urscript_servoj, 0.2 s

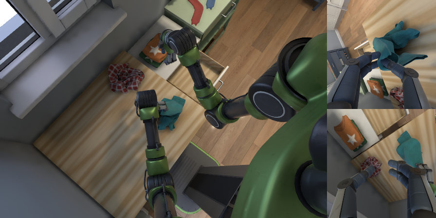R joints 10 3 132 -9 -91 -167, 485 -309 1102, 9 1 -100, -89 45 -8, 30, tips 0 -24 146, 12 23 146, -12 24 146. L joints -42 9 94 -5 -104 -80, 370 -138 933, -30 -49 -82, 42 70 -58, 0, tips 0 6 141, 12 -10 145, -12 -9 145. Torso joints 734. Base. Camera 210 106 1918, 15 -24 -96, -79 -61 3
servoj([0.1772, 0.0491, 2.3103, -0.1647, -1.5938, -2.9088]) # right
rq_move(194) # right
set_thumb([0.000, -0.024, 0.146]) # right
set_index([0.012, 0.023, 0.146]) # right
set_middle([-0.012, 0.024, 0.146]) # right
servoj([-0.7412, 0.1640, 1.6461, -0.0870, -1.8234, -1.3917]) # left
rq_move(255) # left
set_thumb([0.000, 0.006, 0.141]) # left
set_index([0.012, -0.010, 0.145]) # left
set_middle([-0.012, -0.009, 0.145]) # left
set_torso([0.734])
set_base([0.000, 0.000, 0.0000])

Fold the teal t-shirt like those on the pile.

rq_move(193) # right
set_thumb([0.000, -0.025, 0.145]) # right
set_middle([-0.012, 0.023, 0.146]) # right
servoj([-0.7413, 0.1618, 1.6354, -0.0868, -1.8103, -1.3903]) # left
set_thumb([0.000, -0.010, 0.133]) # left
set_index([0.012, 0.007, 0.138]) # left
set_middle([-0.012, 0.005, 0.137]) # left
set_base([0.000, 0.000, -0.0001])
